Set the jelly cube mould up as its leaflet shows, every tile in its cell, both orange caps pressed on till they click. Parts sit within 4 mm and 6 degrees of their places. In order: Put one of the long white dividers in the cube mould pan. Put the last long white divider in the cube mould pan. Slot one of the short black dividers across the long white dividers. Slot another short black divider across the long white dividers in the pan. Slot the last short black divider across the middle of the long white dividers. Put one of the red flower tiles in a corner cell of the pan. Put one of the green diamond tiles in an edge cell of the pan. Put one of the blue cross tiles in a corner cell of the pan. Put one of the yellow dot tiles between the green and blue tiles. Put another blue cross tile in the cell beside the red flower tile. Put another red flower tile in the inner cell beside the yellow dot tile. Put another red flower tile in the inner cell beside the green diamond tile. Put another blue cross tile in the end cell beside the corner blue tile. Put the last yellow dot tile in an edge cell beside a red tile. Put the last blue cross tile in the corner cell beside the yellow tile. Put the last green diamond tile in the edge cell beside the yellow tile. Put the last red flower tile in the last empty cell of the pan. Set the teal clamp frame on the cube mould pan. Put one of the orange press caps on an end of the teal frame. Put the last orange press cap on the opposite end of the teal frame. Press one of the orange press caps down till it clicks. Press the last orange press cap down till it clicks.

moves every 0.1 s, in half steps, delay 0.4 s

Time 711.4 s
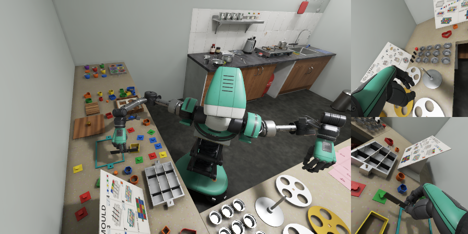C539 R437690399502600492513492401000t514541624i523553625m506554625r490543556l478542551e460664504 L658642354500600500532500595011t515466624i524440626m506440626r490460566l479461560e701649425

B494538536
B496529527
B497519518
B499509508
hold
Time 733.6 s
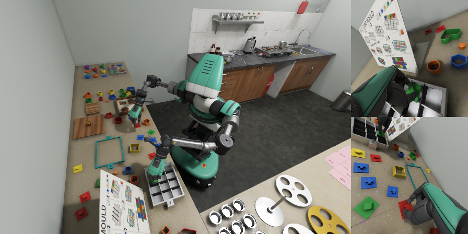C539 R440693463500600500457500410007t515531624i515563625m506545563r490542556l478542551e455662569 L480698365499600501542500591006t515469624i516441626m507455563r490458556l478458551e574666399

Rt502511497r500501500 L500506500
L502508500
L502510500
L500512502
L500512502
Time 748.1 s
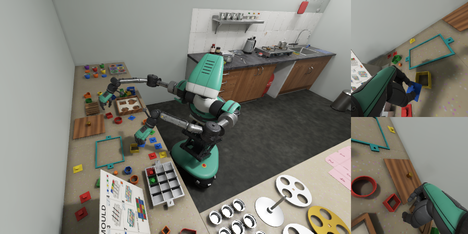C539 R370692505483597516436501423017t515524624i515569626m506543574r490540566l478539560e456662571 L455693420499600501576501565004t515467624i516440626m506455563r490459556l478459551e556654412

hold
hold
hold
B503500504
B508500511
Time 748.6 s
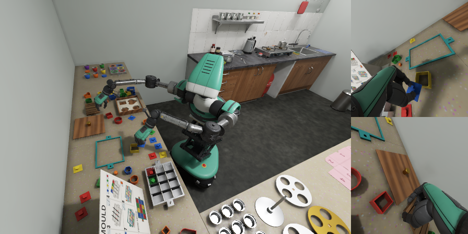C539 R362695506479596517436500423017t515524624i515569626m506543574r490540566l478539560e454661565 L455693420499600500576501565005t515467624i516440626m506455563r490457556l478458551e556654412

B514500520
B519500528
B524501534
Lt502488496 B528501539
R500498498 B531501543
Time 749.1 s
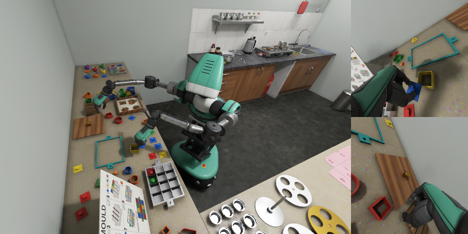C539 R361694500478596517438499421017t515524624i515569626m506543574r490540566l478539560e452661562 L456692416499600500574501567005t515467624i516440626m506455563r490457556l478458551e557654410

B532501547
B533502548
B533502548
B532502546
B530501543
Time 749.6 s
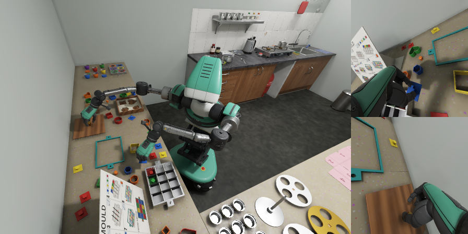C539 R357695456476596513450500413017t515524624i515569626m506543574r490540566l478539560e440661534 L463693387499600500564501577004t516466624i516440626m506455563r490457556l478458551e564654397

B527501539
B523500533
B518500527
B513500519
B508500511
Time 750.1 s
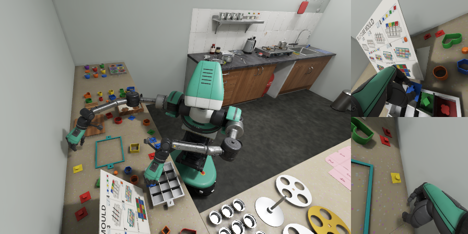C539 R362695404474596509466500406017t515524624i515569626m506543574r490540566l478539560e429661494 L479693354499600500549500587004t516466624i516440626m506455563r490457556l478458551e576654382

hold
hold
hold
hold
hold
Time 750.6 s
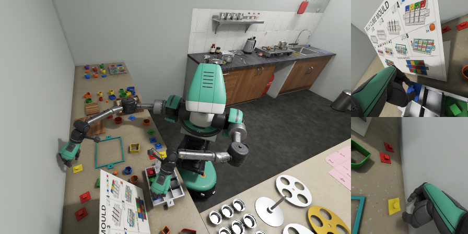C539 R367695382473596507473500404017t515524624i515569626m506543574r490540566l478539560e427661473 L487693341499600500543500590004t516466624i516440626m506455563r490457556l478458551e583654375

hold
hold
hold
L504508500498498500500
L506520499
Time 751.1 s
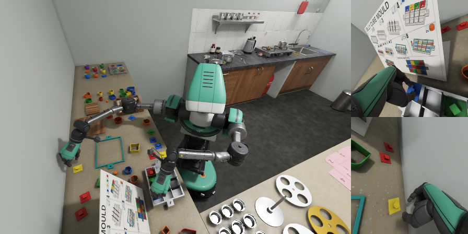C539 R367695382473596507473500404017t515524624i515569626m506543574r490540566l478539560e427661473 L487693341499600500543501590004t516466624i516440626m506455563r490457556l478458551e583654375

L506524499496498500500
L506520501496496500500
L504512500
L502504500
hold
hold
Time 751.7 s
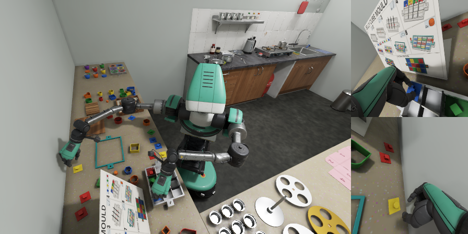C539 R367695382473596507473500404017t515524624i515569626m506543574r490540566l478539560e427661473 L488696341499600498542502591004t516466624i516440626m506455563r490457556l478458551e583655375

L500500500500500498500
L500506500
L500510500500500498500
L500510500
L500510500
L502510502
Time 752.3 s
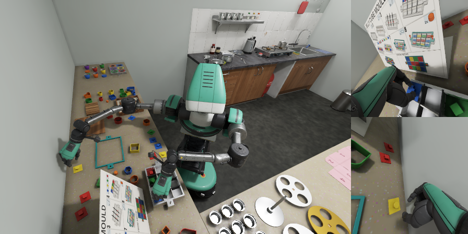C539 R367695382473596507473500404017t515524624i515569626m506543574r490540566l478539560e427661473 L488698341500600497540502592004t516466624i516440626m506455563r490457556l478458551e583656375

L502510502
L500510500
L500512500
L500512500
L500508500
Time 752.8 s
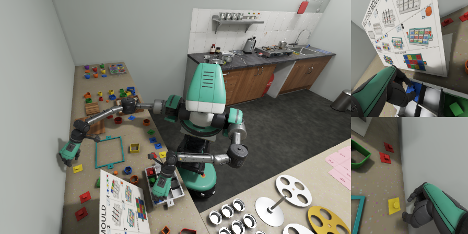C539 R367695382473596507473500404017t515524624i515569626m506543574r490540566l478539560e427661473 L488701341501600497540502591004t516466624i516440626m506455563r490457556l478458551e583657375

L500504500
hold
hold
R502500500
R510506497
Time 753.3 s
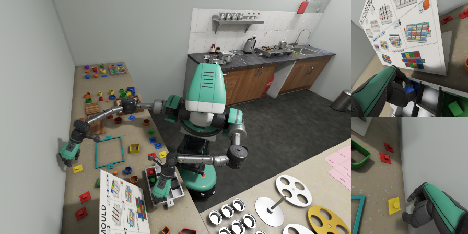C539 R367695382473596507473500404017t515524624i515569626m506543574r490540566l478539560e427661473 L488704341501600498540502592004t516466624i516440626m506455563r490457556l478458551e583659374

R517516496
R512534497
R504550500
R500546500
R500534502
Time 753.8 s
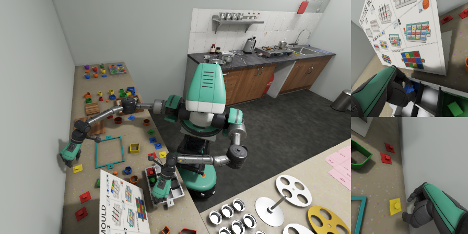C539 R368696382473596507473500404017t515524624i515569626m506543574r490540566l478539560e427662474 L488705341501600498540502592004t516466624i516440626m506455563r490457556l478458551e583659374

R500516502
hold
hold
Rt500502500i500496499 Lt502491498i501510497
Rt500505501i500493500 Lt500497499i500503499
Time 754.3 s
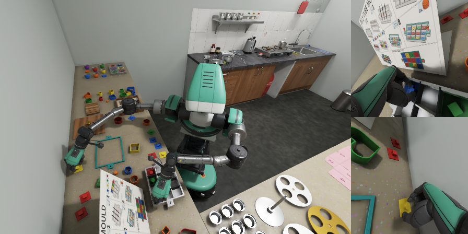C539 R369706381473596507473500404017t515524624i515569626m506543574r490540566l478539560e426664475 L488705341501600498540502592004t516466624i516440626m506455563r490457556l478458551e583659374

Ri500494500 Lt500501500i500499500
Rt500504500i500495500 Lt500501500
Rt500506500i501494500 Lt500502500i500498500
Ri501494500 Lt500502500i500498500
Rt500503499i500496499 Lt500504500i500496500
Rt501507497i501492497m500500498r500500498l501500498 Lt500503500m500500501
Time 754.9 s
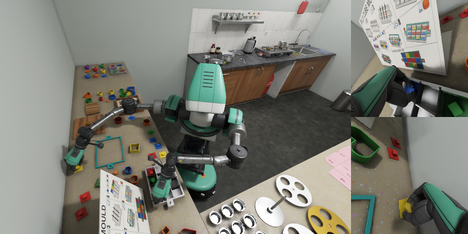C539 R369706381473596507473500404011t515528625i515564626m506543574r490540566l478539560e426664475 L488705341501600498540502592006t516468624i516439626m506455563r490457556l478458551e583659374

Rt501510496i502490496m500500497r500500497 Lt500502500i499498500m500499503r500501502l500500503
Rt501507498i501494498l501500497 Lm500502507r500502506l500501504
R500498500t500506499i500496499m500500497r500500497 L502498502t500502500i499498500m500503505r500501505l500501503
R500484500t500505499i500496499m500500497r500500497l500500497 L502492500t500503500i500497500m500501503r500501503l501502505
R504468500m500500497 L500486500t500504500m500501504r500502504l500501503
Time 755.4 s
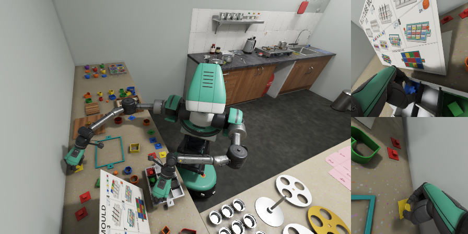C539 R369706381473596507473500404008t515529625i515561626m506543574r490540566l479539559e426664475 L488705341501600498540502592012t516472624i516435626m506455563r490457556l478458551e583659374

R515446496500502500500m500500497r500501498l500501498 L500474502
R531434491498504498500 L500464504l500500502
R558450484497504494500 L501460510502506500500m500500502r500500502e502476502
R579474480497506492500 L500464520502512500500t500499500i500502499m500499502r500499502l501501502
R591488478497506490500 L498478538500520500500
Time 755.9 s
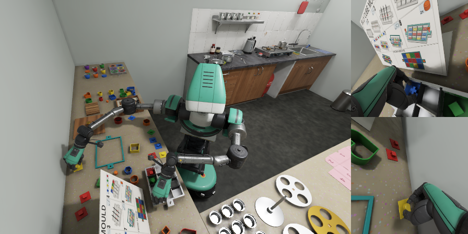C539 R369703381473596507473500404008t515530624i515562626m507544569r490540561l479539555e426664475 L488703341501600498540502592015t515474624i516432626m506457569r490459562l478460557e583659374

R595496476497506488500t501506499i501494498m500500499r499501499 L496494558500528500500
R597500474497506488500t501507498i501493497r499501498l500501499 L495500568500534500500i499500500
R599500475497506490500t501509498i501492497m500501498l500501498e500494496 L494500570502536498500
R599500475497506490500t501510497i501491497m500500497r500501498e501492492 L494500570502538498500
R597498474495506489500t501511497i502490497m500500497r500501498l500501498 L494498570502538500500
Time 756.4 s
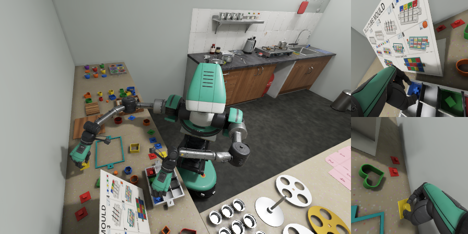C539 R386693377479598506469499405008t515530624i515562626m507544567r491541560l479540554e426662477 L488695346500600498548502588015t515475624i516432625m506457574r490460566l479461559e585654375

R597500474495508487500i502489497m500501498r500501498 L494500572502536500500e508502497
R595498476497508488500r500501498 L494500572502536500500e504500498
R591498476497506490500m500501499 L494500570502536500500e502504498
R585498477497504492500 L494498570502536500500
R564500485497504492500t501509498i501491498 L494500572500536498500
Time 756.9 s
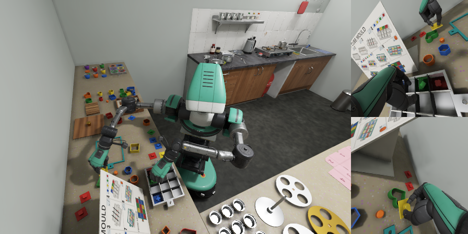C539 R414693370489599503464499407007t515530624i515561625m507544564r490542558l478541552e427661475 L486695365500600498575501566015t515475624i515432625m506457574r490460566l479461560e589656373

R539498490t501508498i501492498e504490486 L492498572500538500500
R517498496t501507499i501493498 L494500572502538500500
Rt500504499i500495498m500499501r500500501 L494500572502536500500
Rm500499503r500499502l501499501 L494502570502536498500
Rt501505499l501499502 L494500570502536498500
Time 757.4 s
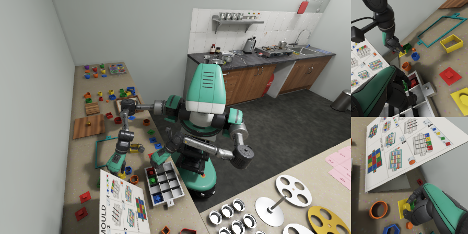C539 R437693364499600500458500409008t515530624i516561625m507545563r490543556l478542551e427661468 L484694384500600498593501537015t515475624i515432625m506457574r490460566l479461560e589657373

Rr500499502 L494500572502536500500
L494498570502536500500
L494498570502538500500e473506507
L494502570500536500500e471502509
L495510568500534500500
